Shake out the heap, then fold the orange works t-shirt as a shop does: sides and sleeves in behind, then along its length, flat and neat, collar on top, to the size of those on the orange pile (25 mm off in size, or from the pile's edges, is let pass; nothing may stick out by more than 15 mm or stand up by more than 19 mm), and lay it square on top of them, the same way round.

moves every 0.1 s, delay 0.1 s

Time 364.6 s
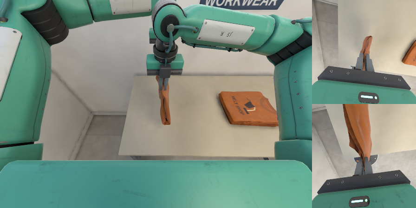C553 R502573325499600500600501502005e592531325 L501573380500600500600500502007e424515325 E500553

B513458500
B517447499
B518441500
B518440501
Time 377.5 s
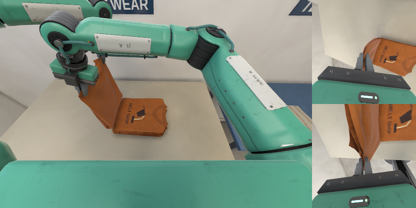C553 R424575320466594499594534501005e534537330 L425575375466594499594534501007e381510307 E500553

R493499499 L493498499 B500491500
R494499499 L494498499 B500492500
R495499499 L495498499 B500493500
R496499498 L496499498 B500494500
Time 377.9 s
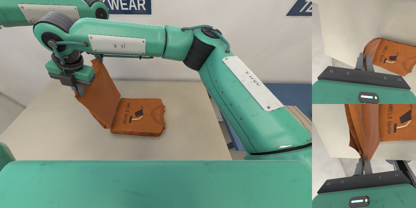C553 R421575320466594499594534501005e531536329 L422575375466594499594534501007e380511306 E500553

R496499498 L495499498 B500494500
R497498499 L497499498 B500496500
R497498499 L498498499 B500497500
L499498499 B500497500
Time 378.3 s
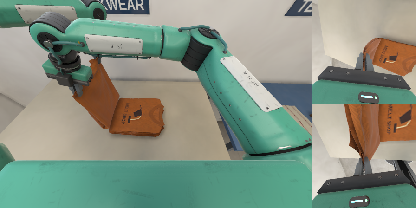C553 R419575320466594499594534501005e529536329 L420575375466594499594534501007e378511305 E500553

R499499498 L499498499
L500498498 B500498500
R501499499
hold
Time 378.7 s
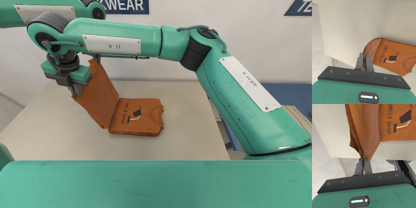C553 R419575320466594499594534501005e529536328 L419575375466594499594534501007e378511305 E500553

hold
L501499499
hold
hold
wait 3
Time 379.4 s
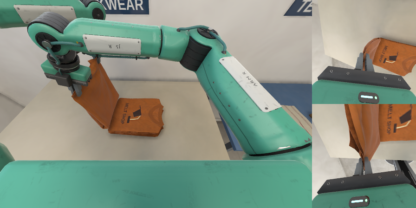C553 R419575320466594499594534501005e529536328 L419575375466594499594534501007e378511305 E500553

R499502499 L499501499
R496505500 L497505500
R494509501 L495509501
R494511501 L495511502
R496513500 L498513501
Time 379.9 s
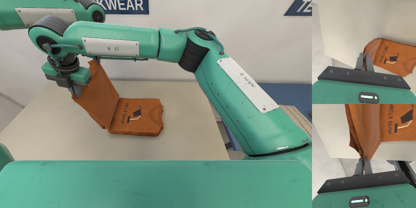C553 R417577320466594499594534501005e527538328 L417577375466594499594534501007e377513305 E500553

R500514499500500502500 L502514500501499501500
R505513499 L507513499
R510511499500500502500 L511511499500500502500
R512509499500500502500 L513509499
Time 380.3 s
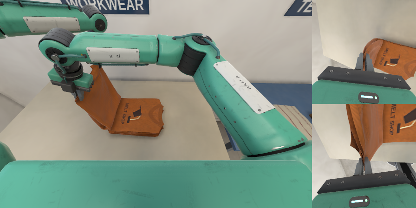C553 R416583321465594499594535501005e528541329 L418583376465594500594535502007e378515306 E500553

R514508499500500503500 L513507499500500502500
R514507498 L514506498500500503500e513499509
R515505499500500502500 L515506498e515499510
R516505498500500502500 L516505498500500502500
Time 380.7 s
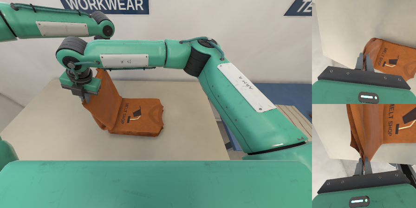C553 R421587321462593500593538501005e534544331 L422587376462593499593538501007e381516310 E500553

R516505499500500502500 L515505498500500502500
R515505499500500502500 L515505499
R515506499500500502500 L515505499500500502500
R515507498500500502500 L515506498
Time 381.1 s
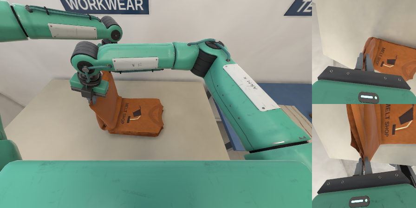C553 R427590321460592499592540501005e541546333 L428590376460592499592540501007e386516313 E500553

R515507498500499502500 L515507498500500502500
R514507498500500502500 L514507498500500502500
R513508498500500502500 L514508498500500502500
R513508498500500502500 L514508498501500502500
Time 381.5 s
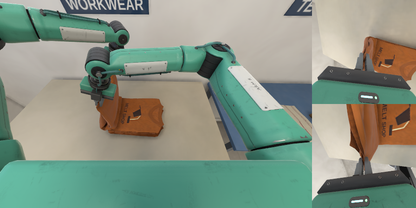C553 R433593321458591499591542501005e547549334 L434593376458591499591542501007e391517316 E500553

R513509498500500502500 L513509498501500502500
R514509499500500502500 L513509498500500502500e516503509
R514509498500500502500 L513508499500500502500
R514509499500500502500 L514508499500500502500
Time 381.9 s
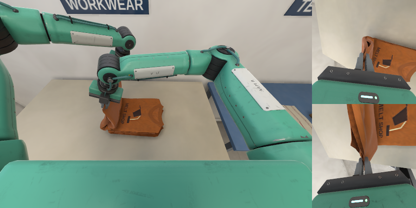C553 R438597320456590499590544501005e553552335 L439598376456590499590544502007e396518319 E500553

R513509498500500502500 L513509498500500502500
R512509499500500502500 L513509498500500502500
R512509498500500503500 L513509498500500502500
R513509499500500503500 L513509499500500502500
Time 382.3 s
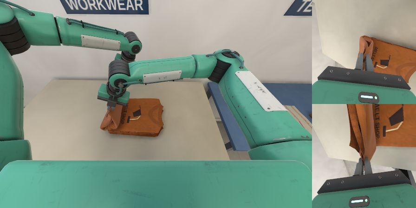C553 R443602320454589499589546501005e559555335 L444602375453588499588547502007e401520322 E500553

R513509498 L513509499500500502500
R513510498500500502500 L512510498500500502500
R512510498500500502500 L512510498500500502500
R512509499500500502500 L512509498500500502500
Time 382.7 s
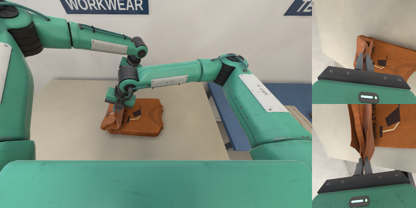C553 R448606320451587499587549501005e566559334 L449606375451587499587549501007e406523325 E500553

R512509498500500502500 L512509498500501502500
R510508499500500502500 L509507499501500502500
R507505498 L507505499e511504504
R503502499 Le508501502
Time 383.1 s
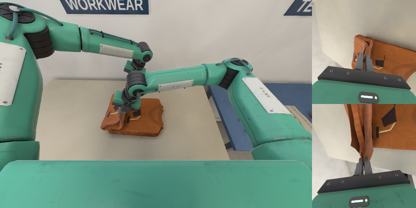C553 R452610320449586499586551501005e571563334 L453610375449586499586551501007e411525327 E500553

hold
hold
hold
L501499499
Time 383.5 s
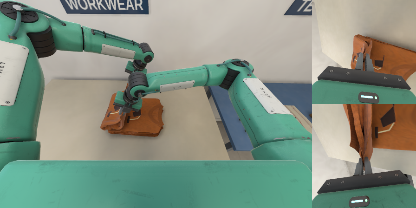C553 R453611320449586499586551501005e572563334 L454610375449586499586551502007e412525327 E500553

R501499499500500501500
L501499499
L502499499
hold
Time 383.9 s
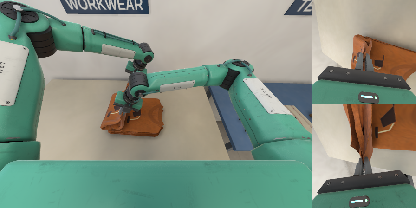C553 R453611320449586499586552501005e573563333 L454611375449586500586551502007e412525327 E500553

L501499499
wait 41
R503500499 L503500499500500501500
R507502498500500501500 L507502499
R511504498500500502500 L511504498500500502500
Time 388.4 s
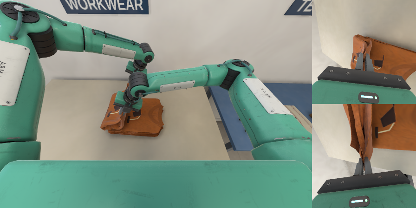C553 R453611320449586499586551501005e573563334 L455611375448586500586552502007e413525328 E500553

R513505499500500503500 L513505498500500502500
R514505499 L514505498500500502500
R514506499500500502500 L514506499500500502500
R513506498500500502500 L513506499500500502500
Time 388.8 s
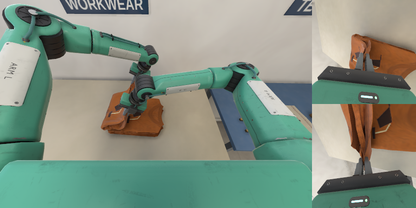C553 R458613320446584499584554501005e579566332 L459613375446584499584554502007e418527329 E500553

R513507498500500502500 L513507498500500502500
R512507498500500502500 L512507498500500502500
R513508498500500502500 L513508498
R512508499500500502500 L512507499500500502500
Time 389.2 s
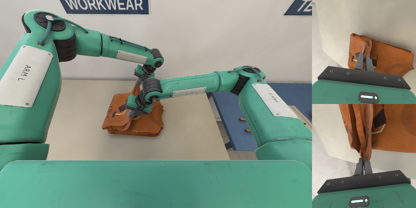C553 R463616320444583499583556501005e586569330 L465616375444583499583556501007e424530331 E500553

R512508499500500502500 L512507498e519506503
R512508498500500502500 L511508498500500502500e519507503
R511508498500500502500 L512508499501500502500
R511509498500500502500 L511509498500500502500
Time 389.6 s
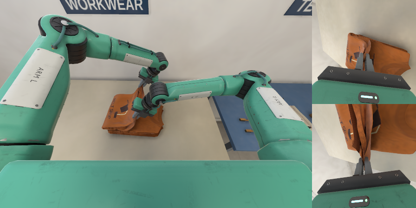C553 R468620320442582499582558501005e592572328 L470620375442582499582558501007e431533332 E500553

R511509499500500502500 L510509499500500502500
R510509499500500502500 L510510499500500502500
R510510499500500502500 L511509499
R510510498500500502500 L510509498500501502500
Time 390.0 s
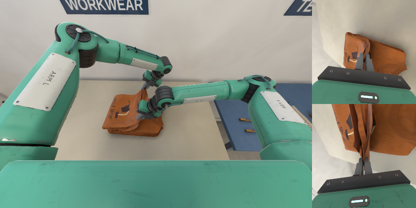C553 R473624320440580499580560501005e598575325 L474625375440580499580560501007e437537333 E500553

R510510498500500502500 L510510498
R509510498500500502500 L509510498500500502500
R509510499500500502500 L509509499
R506508499 L507508498501500501500
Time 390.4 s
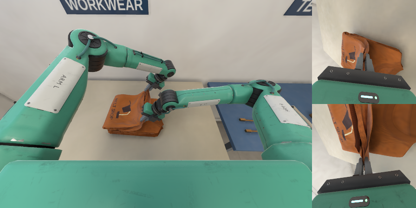C553 R477629319438579499579562501005e603579321 L479629375438579499579562501007e442541333 E500553

R504506499500500501500 L504505499501500501500
R501503498 L502502499
R500500498 L500500499
hold
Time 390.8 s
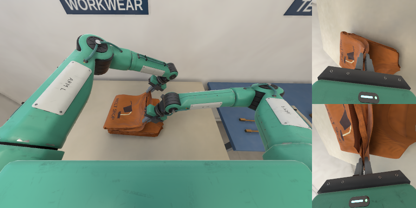C553 R479632319437578499578563501005e606580319 L481632375437578499578563501007e445544333 E500553

hold
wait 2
L498499499
L497499499
hold
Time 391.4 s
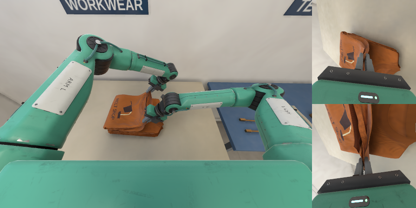C553 R479632319437578499578563501005e606580319 L481632375437578499578563501007e445544333 E500553

hold
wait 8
R501501499501500501500 L501500499
R504503499 L504502499500500501500
R507505499500500501500 L507505498
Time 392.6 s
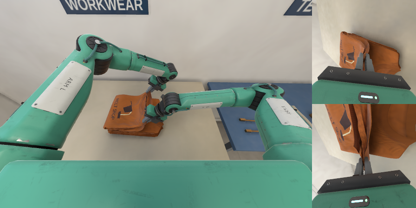C553 R480632319437578499578563501005e606580319 L481632375437578499578563501007e445544333 E500553

R508506499500500502500 L508506498500500502500
R508508499500500502500 L509507499
R508508498500500502500e510500494 L509507499500500502500
R508508499e509501494 L508508499e516510497
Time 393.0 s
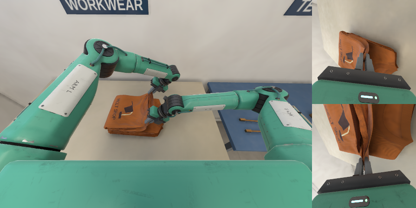C553 R483635319435576499576565501005e610582316 L484635375435576499576565501007e449547333 E500553

R507507499500500502500e509503493 L507508498500500502500
R507508499500500502500 L507508499
R507509499500500502500 L508508498500500501500
R506509499500500502500 L507508499500500501500
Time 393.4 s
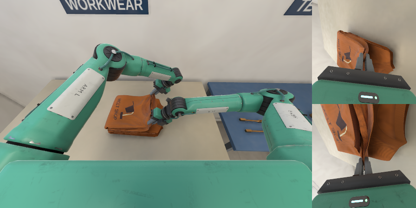C553 R486638319434575499575566501005e614583314 L488638375434575499575566501007e455551332 E500553

R506509498e504503495 L506509499500501502500e511518497
R506509498500500502500e507504493 L506509499e509520497
R506509498 L506509498501500502500e508521497
R506509499500500502500 L506508499e511518497
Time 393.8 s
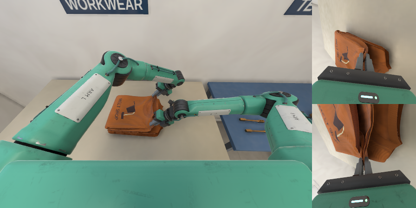C553 R489642319432573499573568501005e617584311 L491642375432573499573568501007e459557331 E500553

R505510498500500502500 L505510498500500502500e514515495
R504510498500500502500 L505510499e512516495
R504509499 L505509499500500501500e511517495
R503508499500500501500 L503508498500500501500e508517496
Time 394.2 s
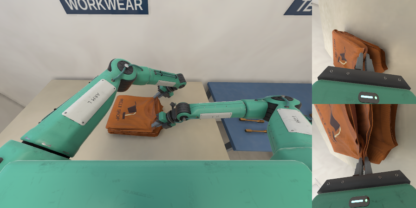C553 R492646319430572499572570501005e619586308 L493646375430572499572570501007e463563330 E500553

R502506499 L502505499e505513496
Le503510498
L500500499
R500500499500500500500
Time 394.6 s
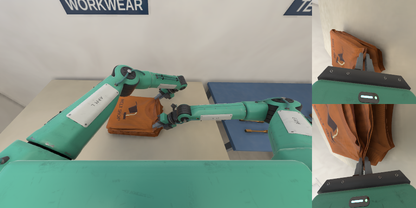C553 R493649319429571499571571501005e620587307 L495649375429571499571571501007e464568329 E500553

hold
hold
L499499499
hold
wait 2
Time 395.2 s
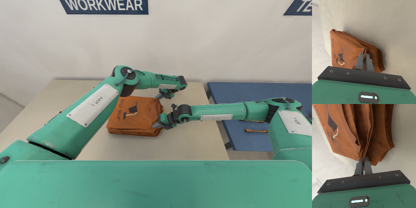C553 R493649319429570499570571501005e621587306 L495649375429571499571571501007e464568329 E500553

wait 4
R498500498500500499510 L498499499500500500507
R496499498500500499517 L497498499500500500515
R495498499 L495497499
R495496499500500500508 L495496499501500500508
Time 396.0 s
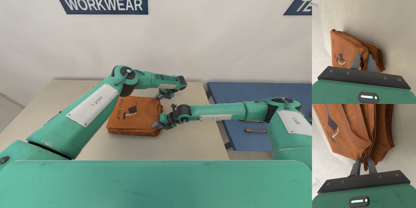C553 R492649319429571499571571501022e620588307 L494649375429571499571571501022e464568329 E500553

R495495499 L495495499
R496496499 L496496498500500500500
R497497499 L497497499
hold
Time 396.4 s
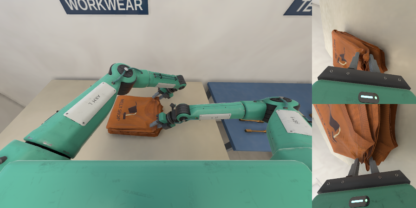C553 R491648319429571499571571501030e619588307 L493648374429571499571571501030e462566330 E500553

hold
L499499498
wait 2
R502499499 L502499499
R505499499 L505498499
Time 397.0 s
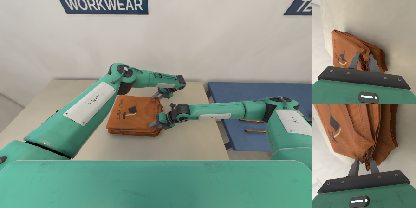C553 R491648319429571499571571501030e619588308 L493648374429571499571571501030e461566330 E500553

R509498499 L509497499
R512497499 L512496499
R513496499500500499500 L513496498500500499500
R512496499501500498500 L512495498
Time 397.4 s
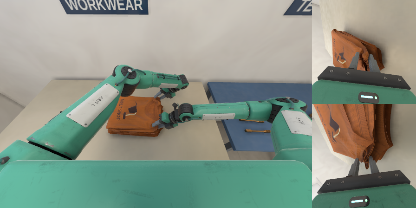C553 R495647319429571499571571501030e622586306 L497647375429571499571571501030e465567329 E500553

R511495498500500498500 L511494499500500498500
R511493498500500497500 L511493499500500497500
R511491499500500495500 L510492499501500495500
R509490500500500494500 L509490499501500494500
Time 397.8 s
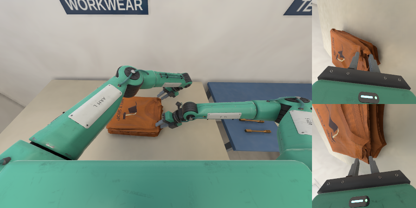C553 R501645319432573499573568501030e626583303 L502645374432573499573568501030e469567327 E500553

R507489499500500494500 L506488499500500494500e497489502
R506488499500500494500 L506487499500500494500
R505487499500500494500 L505487499500500494500
R504487499501500495500 L504487498500500495500
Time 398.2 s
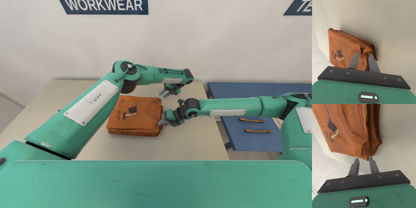C553 R504640319438579499579562501030e627578304 L506640375438579500579562501030e467562329 E500553

R503490499501500496500 L502489499500500496500
R502493499500500497500 L502492499500500497500
R500496499
hold
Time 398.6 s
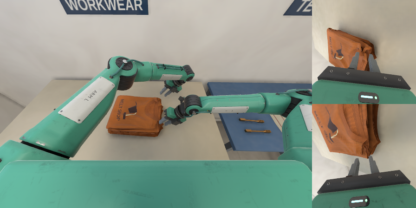C553 R506637319442582500582558501030e627575305 L507637375442582499582558501030e464559330 E500553

R499499499
hold
L498499498
R496500499 L496499498
R493501500500500501504 L493500498500500501504
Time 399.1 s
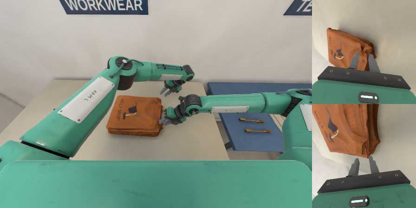C553 R505637319442582499582558501030e627574305 L507637375442582499582558501030e464559330 E500553

R490503500500500503500 L489501498500500503500
R488503500500500504503e494504504 L487502498500500504504
R487504500500500504500 L486502498500500504500
R487504500500500503504 L486502498500500504504
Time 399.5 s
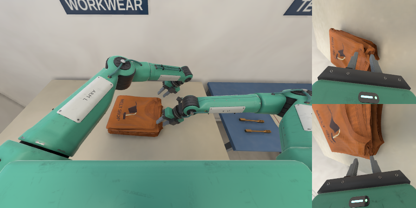C553 R502638320439579499579561501037e625576307 L503638374439579499579561501037e462559330 E500553

R488505500500500504500 L486502497500500504500
R488505500500500505504 L487503497500500504504
R489506500500500505500 L489505498500500505500
R491508499501500505500 L491507499500500505500e507506497
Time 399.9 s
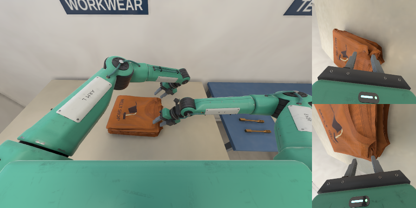C553 R497640320434575499575566501045e623579308 L498639374435576499576565501045e460560331 E500553

R494510499501500504500 L493508499500500504500
R496511499500500503500 L495509499500500503500
R496510499500500502500 L497511498500500502500
R497510499500500502500 L498511498
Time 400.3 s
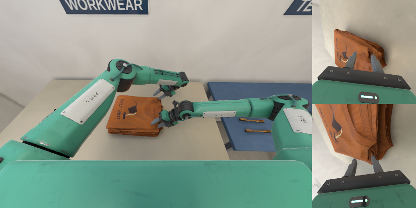C553 R495644320430572499572570501045e622583307 L496643374430572499572570501045e462562330 E500553

R498508499 L498508499501500501500
R499505499 L498505499
R499505499 L499503499500500501500
hold
